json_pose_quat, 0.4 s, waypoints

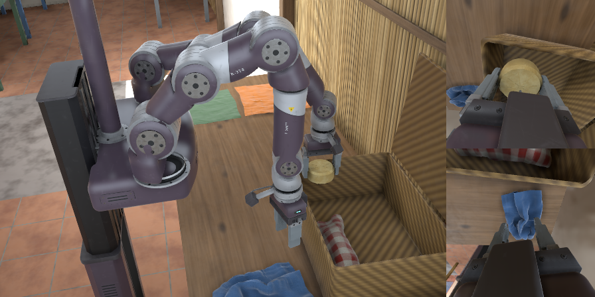R 344 -236 194, 0 0 -100, 24 -97 0, 56. L 512 18 178, -1 1 -100, 100 -5 -1, 83. Base. Camera 120 -1064 1011, 8 83 -54, 99 -15 -8
{"right": {"position": [0.344, -0.236, 0.194], "rotation": [0.000, 0.992, 0.123, 0.000], "gripper": 0.056}, "left": {"position": [0.512, 0.018, 0.178], "rotation": [0.007, -0.725, -0.689, 0.002], "gripper": 0.083}, "base": [0.000, 0.000, 0.000]}

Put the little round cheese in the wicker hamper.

{"right": {"position": [0.343, -0.235, 0.194]}, "left": {"position": [0.514, 0.017, 0.086], "rotation": [0.003, -0.725, -0.689, 0.001], "gripper": 0.080}}
